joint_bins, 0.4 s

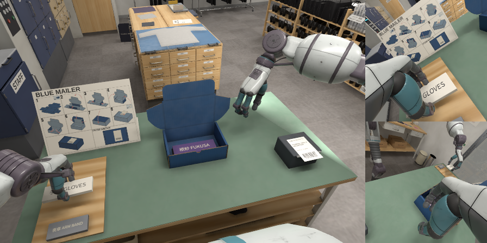R joints 98 39 -74 80 113 -85 -76, 736 -140 999, 0 0 -100, -42 91 0, 40, tips 22 28 153, 30 88 155, 6 88 154. L joints 85 92 -81 114 60 -40 38, 590 544 925, 0 0 -100, -100 -3 0, 49, tips 21 -23 153, 29 -92 154, 5 -93 155. Torso joints 482. Base. Camera 89 253 1535, 76 -14 -64, -21 -98 -3

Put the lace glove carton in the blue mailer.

129 128 128 129 128 128 129 85 128 128 128 128 128 128 128 128 128 152 104 125 138 117 95 151 73 128 128 128 128 128 128 128 128 128 127 128 128 128
